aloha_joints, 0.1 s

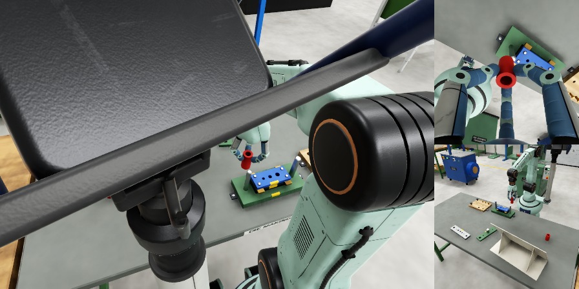R joints 11 -15 122 3 62 75, 292 -50 218, 1 1 -100, 4 -100 -1, 25, tips 0 -20 146, 17 10 146, -18 11 146. Torso joints 175. Base. Camera -119 211 759, 64 -25 -73, -33 -94 3
[0.192, -0.267, 2.135, 0.058, 1.079, 1.316, 0.17, 0.000, -0.020, 0.146, 0.017, 0.010, 0.146, -0.018, 0.011, 0.146, 0.175, 0.000, 0.000, 0.000]

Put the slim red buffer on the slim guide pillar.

[0.230, -0.249, 2.170, 0.056, 1.021, 1.270, 0.07, 0.000, -0.013, 0.144, 0.008, 0.005, 0.142, -0.010, 0.007, 0.142, 0.175, 0.000, 0.000, 0.000]
